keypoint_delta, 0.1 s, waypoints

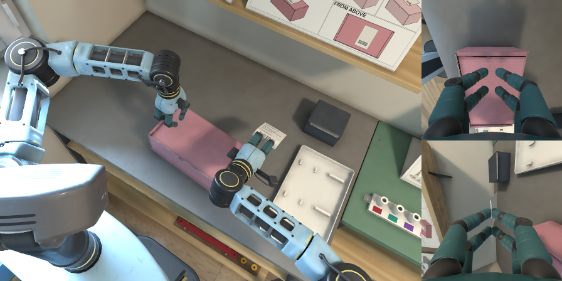R 188 745 406, 55 37 75, -22 93 -30, 0, tips 18 -6 130, 19 5 131, -19 6 130, -19 -5 131. L -72 784 506, 3 100 4, 59 -5 80, 11, tips 19 14 131, 19 -13 131, -19 -13 131, -19 13 131. Base. Camera 940, 5 88 48, 100 -5 0

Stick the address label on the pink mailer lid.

R437500496501497501498506498t500512494i500482490m500484491r500519489 L523486521503499507498500499t500500501i500500500m500499500r500500500 B501500500
